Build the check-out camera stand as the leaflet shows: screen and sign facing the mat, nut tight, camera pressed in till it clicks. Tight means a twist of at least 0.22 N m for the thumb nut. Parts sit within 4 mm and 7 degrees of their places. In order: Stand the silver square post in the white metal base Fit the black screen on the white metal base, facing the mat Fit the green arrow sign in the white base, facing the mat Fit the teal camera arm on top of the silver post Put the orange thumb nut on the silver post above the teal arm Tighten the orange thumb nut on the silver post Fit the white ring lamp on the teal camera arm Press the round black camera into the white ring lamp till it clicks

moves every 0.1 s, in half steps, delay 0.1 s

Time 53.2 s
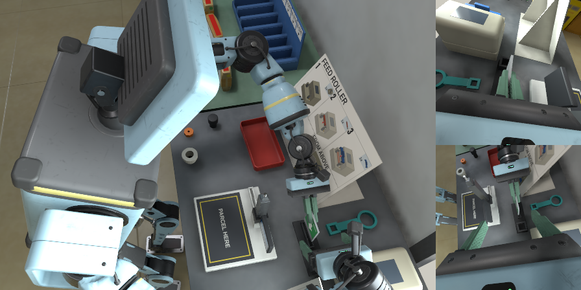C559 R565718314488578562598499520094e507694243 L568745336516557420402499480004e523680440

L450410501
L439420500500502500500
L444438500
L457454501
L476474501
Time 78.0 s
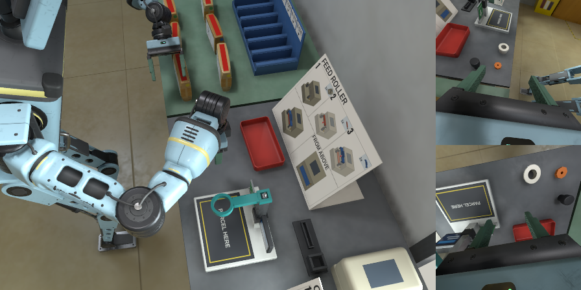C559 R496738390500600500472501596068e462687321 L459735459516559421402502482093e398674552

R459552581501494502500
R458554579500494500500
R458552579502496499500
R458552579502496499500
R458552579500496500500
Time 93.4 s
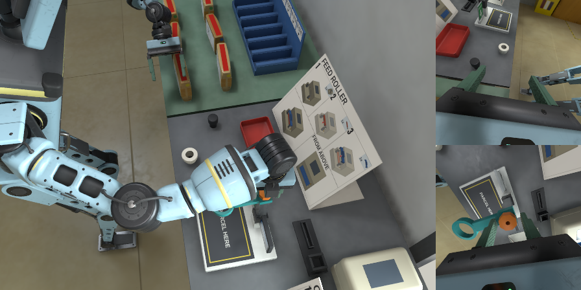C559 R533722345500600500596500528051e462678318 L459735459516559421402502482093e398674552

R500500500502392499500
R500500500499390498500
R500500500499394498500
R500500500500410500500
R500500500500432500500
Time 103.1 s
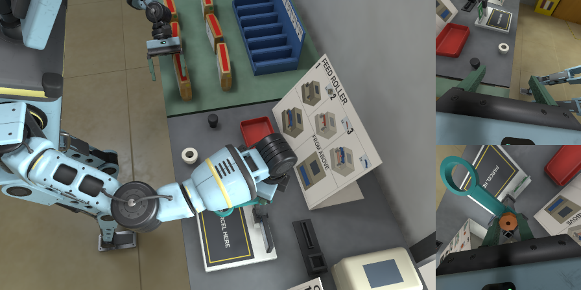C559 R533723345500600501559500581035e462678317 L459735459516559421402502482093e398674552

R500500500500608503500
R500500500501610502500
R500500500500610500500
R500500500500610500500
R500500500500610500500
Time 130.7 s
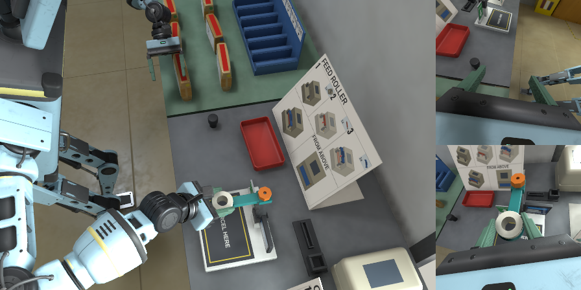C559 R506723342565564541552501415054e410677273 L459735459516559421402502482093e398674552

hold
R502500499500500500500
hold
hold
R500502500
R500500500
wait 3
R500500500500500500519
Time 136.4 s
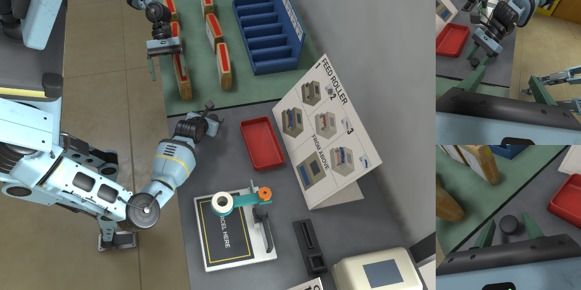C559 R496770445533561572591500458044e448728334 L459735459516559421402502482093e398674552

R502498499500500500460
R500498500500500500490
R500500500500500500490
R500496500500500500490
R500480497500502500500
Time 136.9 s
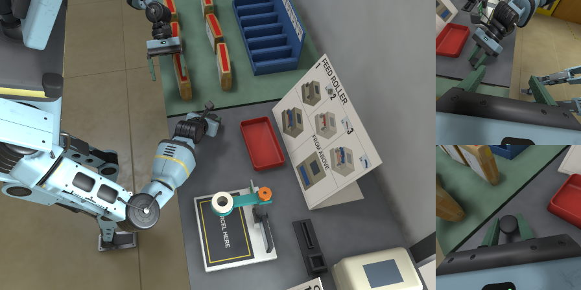C559 R496770445533561572591500458036e448728334 L459735459516559421402502482093e398674552

R501460489
R504448466500506500500
R507442444500510500500e501474446
R509442427500512500500
R510440419500512500500
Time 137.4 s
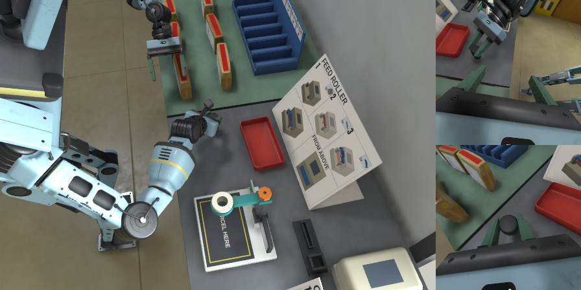C559 R497756433539561570588499452036e448723323 L459735459516559421402502482093e398674552

R510442416500514500500
R510442416500514500500
R510442416500514500500e481458434
R510442416500514500500e479452435
R510442416501514502500e476452437
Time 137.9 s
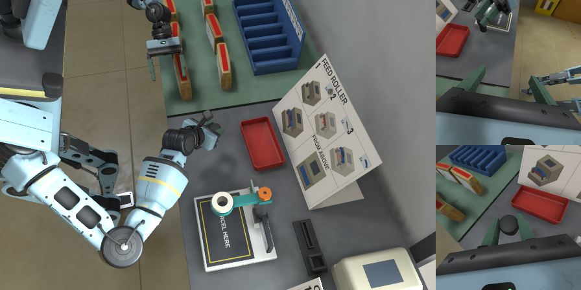C559 R500742412547560564581499442036e444715308 L459735459516559421402502482093e398674552

R510442416501514502500e473452440
R509442417500514500500e470450442
R509442417499514498500
R510442416500514500500
R510442413500514500500
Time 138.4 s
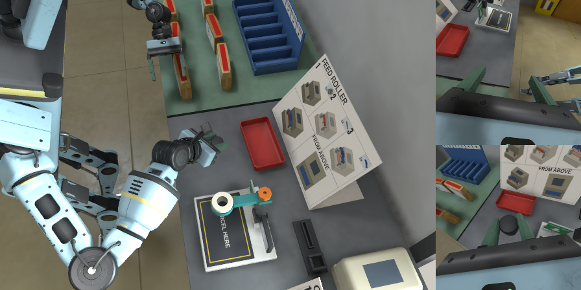C559 R503724387556561557572500430036e434699288 L459735459516559421402502482093e398674552

R509442414500514500500
R509442414500516500500
R509446414500516500500
R509450411500514500500
R512460405500514500500
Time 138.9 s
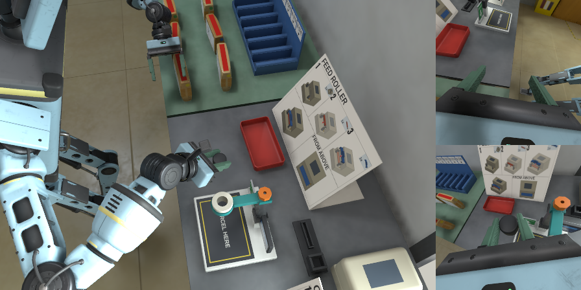C559 R505711365563561549562500421036e424687279 L459735459516559421402502482093e398674552

R510472403500514500500
R509484411500512500500
R508494425500510500500
R506510452500508500500
R502520480
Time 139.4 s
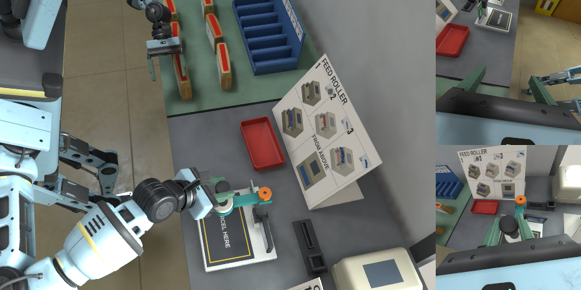C559 R508706342568561542553500415036e409675273 L459735459516559421402502482093e398674552

R501516494
hold
R500500500
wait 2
R500502503
R498506504
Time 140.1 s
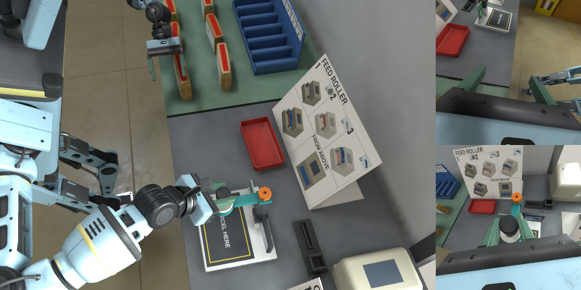C559 R508708341568561541552500414036e408674272 L459735459516559421402502482093e398674552

R497508505
R497508505
R497508505
R498510504
R500512503
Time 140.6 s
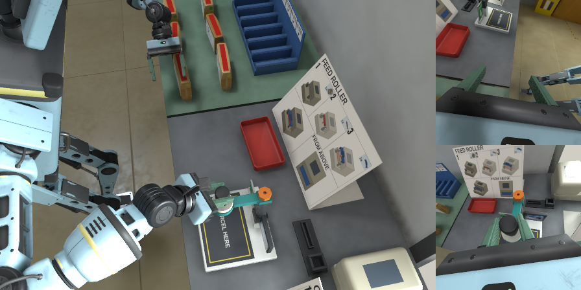C559 R507711342568561541552500414036e408674272 L459735459516559421402502482093e398674552

R500512500
R500512500
R500512500
R500510500
R500510500
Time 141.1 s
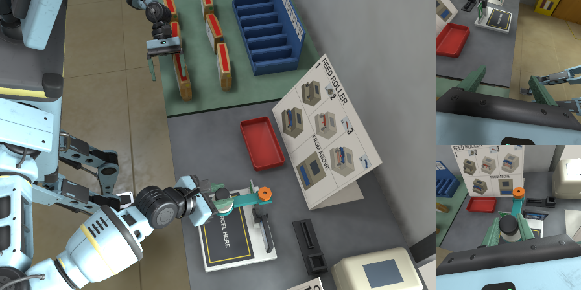C559 R507714342568561541552500415036e409675272 L459735459516559421402502482093e398674552

R500510500
R500512500
R500512500
R500512500
R500510500
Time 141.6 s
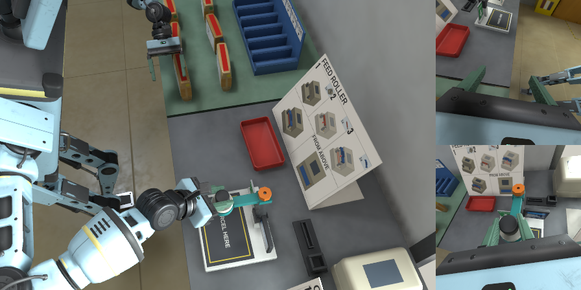C559 R507717342568561541552500415036e409675272 L459735459516559421402502482093e398674552

R501510502
R501510502
R500512500
R500510500
R500508500
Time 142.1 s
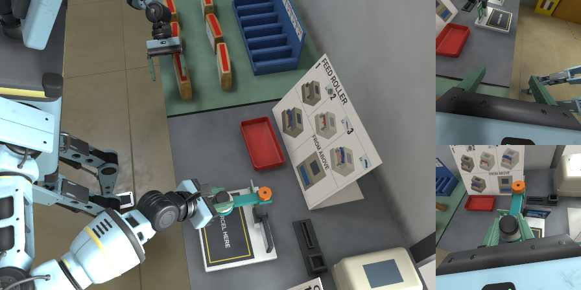C559 R507719342568560542552500415036e409676273 L459735459516559421402502482093e398674552

hold
hold
R502500499500500500500
hold
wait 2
R501502502500500500519
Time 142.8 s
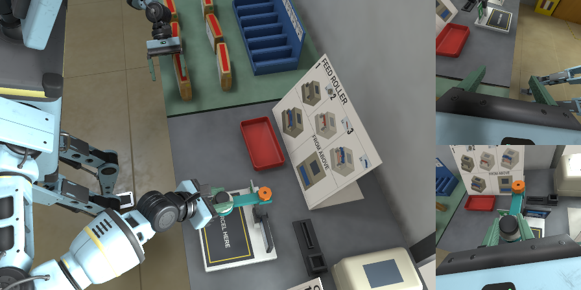C559 R507719342568560542552500415036e409676273 L459735459516559421402502482093e398674552

hold
hold
hold
hold
hold
R491484495
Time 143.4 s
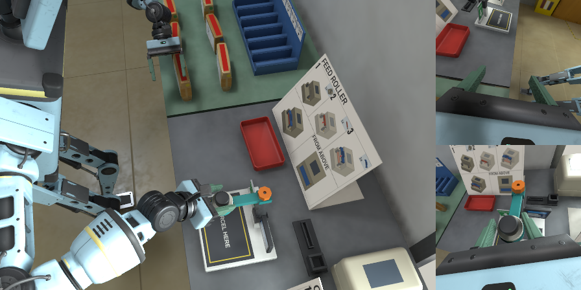C559 R507720343568560542552500415055e409676273 L459735459516559421402502482093e398674552

R483466488498500501522
R480440488
R484424492
R490420497
R497428500
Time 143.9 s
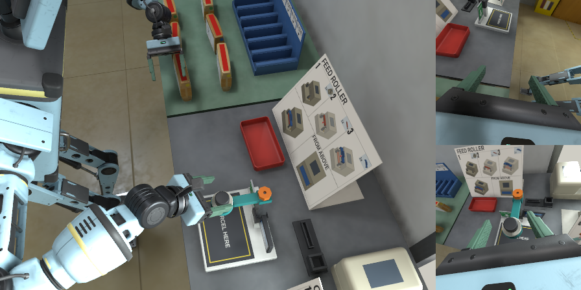C559 R503703340568561541552500414077e404669271 L459735459516559421402502482093e398674552

R500446500
R500464500
R500482500
hold
hold
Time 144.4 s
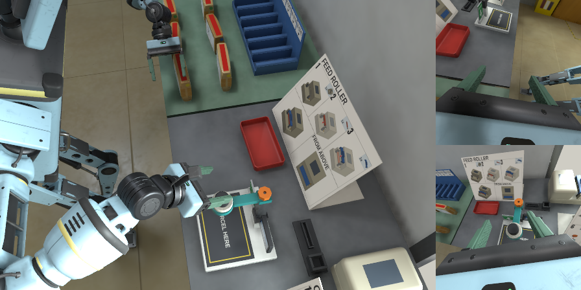C559 R503695340568561541552500415077e404669271 L459735459516559421402502482093e398674552

hold
hold
hold
hold
hold
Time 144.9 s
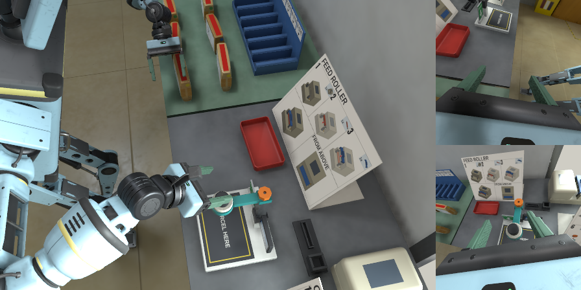C559 R503695340568561541552500415077e404669271 L459735459516559421402502482093e398674552

hold
hold
hold
hold
hold
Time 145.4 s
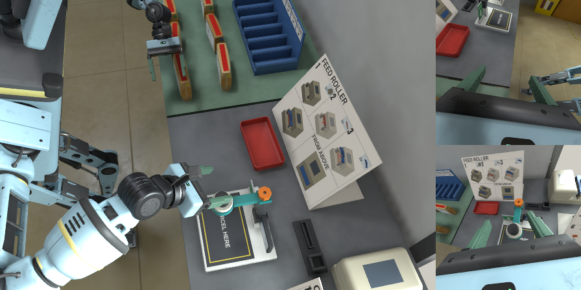C559 R503695340568561541552500415077e404669271 L459735459516559421402502482093e398674552

done
